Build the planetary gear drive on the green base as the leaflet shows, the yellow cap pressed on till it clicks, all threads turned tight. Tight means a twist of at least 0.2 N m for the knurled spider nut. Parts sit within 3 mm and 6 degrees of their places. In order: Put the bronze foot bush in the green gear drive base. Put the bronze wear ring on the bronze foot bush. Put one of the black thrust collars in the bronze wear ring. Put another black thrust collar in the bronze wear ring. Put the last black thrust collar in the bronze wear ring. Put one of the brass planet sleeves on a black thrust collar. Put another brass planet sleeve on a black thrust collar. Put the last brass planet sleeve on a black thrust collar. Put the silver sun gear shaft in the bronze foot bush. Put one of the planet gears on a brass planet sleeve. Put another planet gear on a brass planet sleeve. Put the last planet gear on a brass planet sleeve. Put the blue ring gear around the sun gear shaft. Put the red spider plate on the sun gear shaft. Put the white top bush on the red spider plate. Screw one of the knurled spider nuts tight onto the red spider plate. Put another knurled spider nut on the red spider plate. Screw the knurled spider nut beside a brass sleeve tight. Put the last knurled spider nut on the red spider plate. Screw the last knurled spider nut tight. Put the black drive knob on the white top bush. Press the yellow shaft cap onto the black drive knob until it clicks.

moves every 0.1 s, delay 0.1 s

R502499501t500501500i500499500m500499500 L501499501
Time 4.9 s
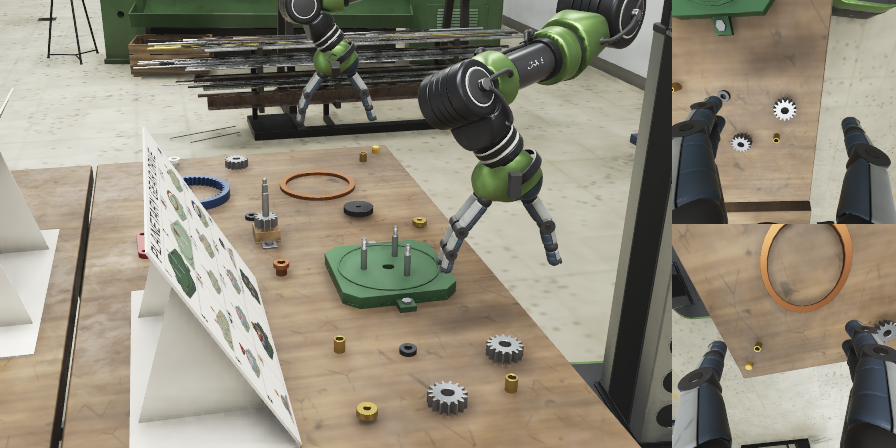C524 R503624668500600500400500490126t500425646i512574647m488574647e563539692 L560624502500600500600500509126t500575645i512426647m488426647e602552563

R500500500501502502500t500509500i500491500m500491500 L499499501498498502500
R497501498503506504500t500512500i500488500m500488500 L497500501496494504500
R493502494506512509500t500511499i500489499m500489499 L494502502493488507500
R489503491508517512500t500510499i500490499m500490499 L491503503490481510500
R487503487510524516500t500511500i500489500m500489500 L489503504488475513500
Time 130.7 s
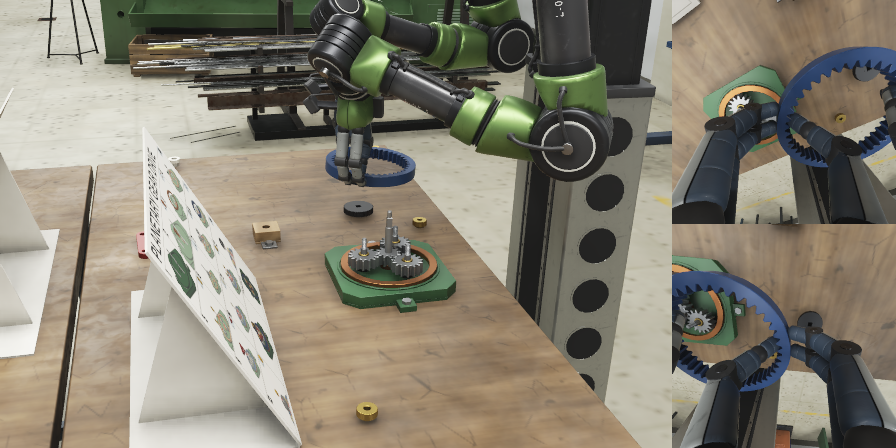C524 R512618588502600496456504589008t500487645i512512646m488512646e578582640 L515618557502600505528494596008t500512644i512487645m488487645e591587511

B500544555
B500533542
B501520525
B501507510
hold
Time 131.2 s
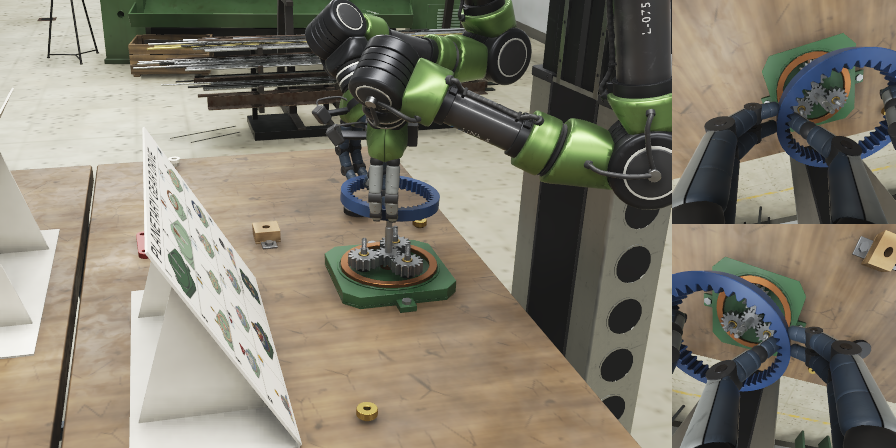C524 R516618560503600497442504581008t500487645i512512646m488512646e574582625 L524618530500600506513494599008t500512644i512487645m488487645e603587498

hold
hold
hold
hold
hold
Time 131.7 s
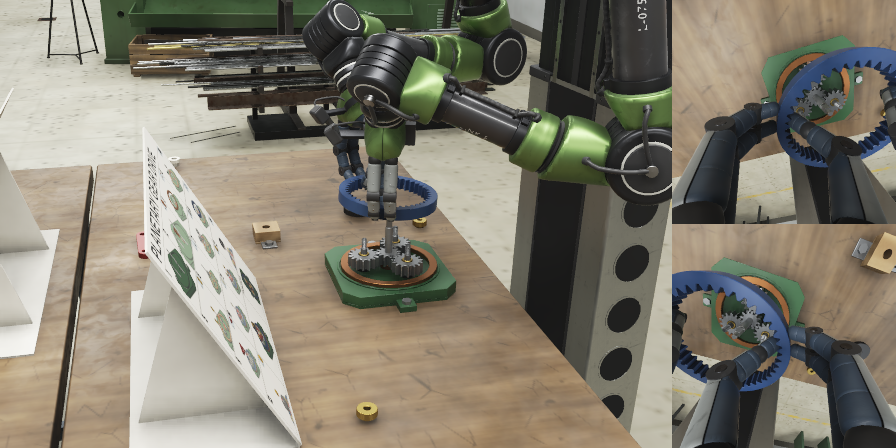C524 R515618562503600496442505581008t500487645i512512646m488512646e573582625 L523618531500600505513495599008t500512644i512487645m488487645e603587499

hold
hold
hold
hold
hold
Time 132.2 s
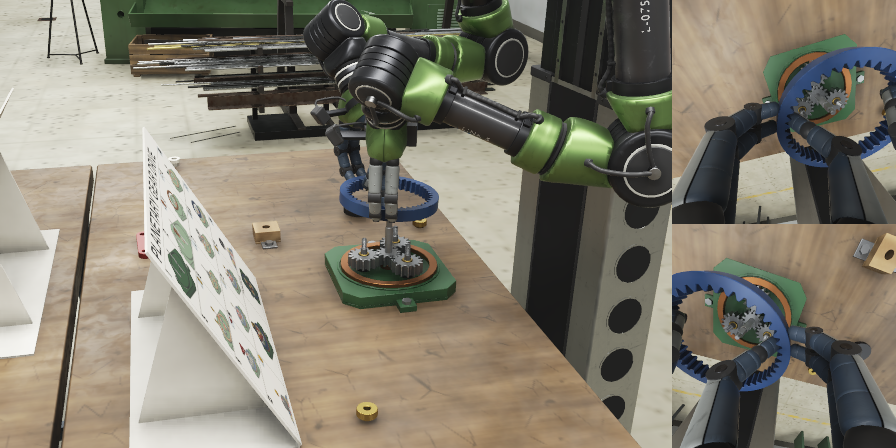C524 R515618562503600496442505581008t500487645i512512646m488512646e573582625 L523618531500600505513495599008t500512644i512487645m488487645e603587499

R502505500500500498500 L502505500500500498500
R502512501501500497500 L502512500501500497500
R502521501501500495500 L503521501501500495500
R502527502501500495500 L502527501501499495500
R501531501 L502531501
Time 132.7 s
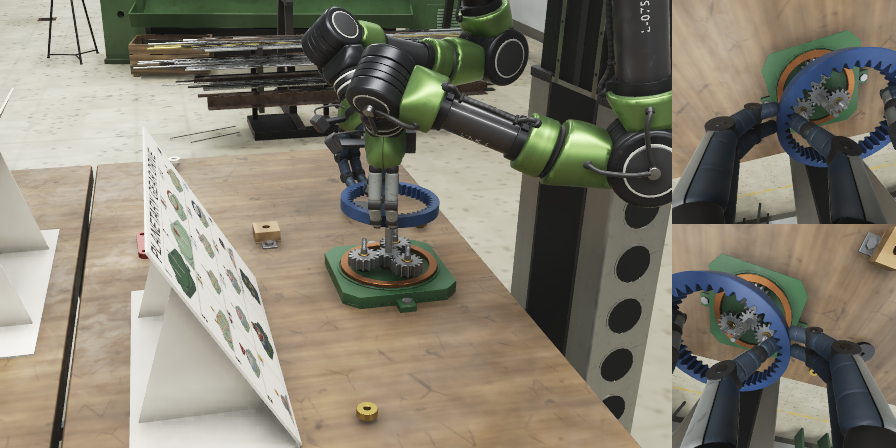C524 R516623562506600497442506582008t500487645i512512646m488512646e573582624 L523623531504600506512494599008t500512644i512487645m488487645e602587499

R501532501t500521490m500483492 L501532501
R501528500500500499500 L502529500
R501523501 L501523500
R501514500 L501513500
hold
